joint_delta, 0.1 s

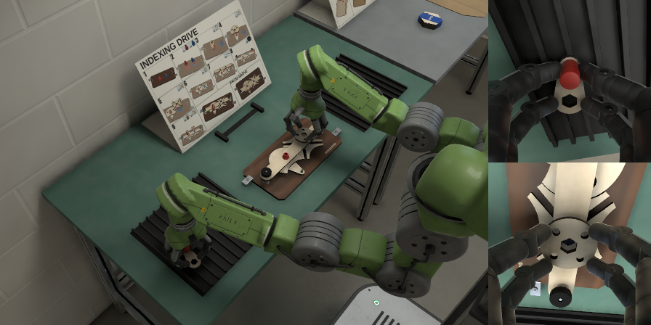R joints -13 -2 78 36 120 148 125, 532 -93 75, 0 0 -100, 99 15 0, 31, tips 19 -22 146, 18 24 147, -18 24 147, -18 -25 147. L joints 24 2 75 27 47 -131 98, 521 392 28, -1 0 -100, -27 -96 0, 10, tips 19 13 145, 18 -13 145, -18 -18 146, -18 19 146. Torso joints 692. Base. Camera 27 742 1114, 42 -47 -78, -75 -66 0

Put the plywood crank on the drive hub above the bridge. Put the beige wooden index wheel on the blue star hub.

R500500491507505493503485t499520492i500469486m500469487r500532487 L501496495505497508493490t500486493i500522489m500527487r500471487 B500500500
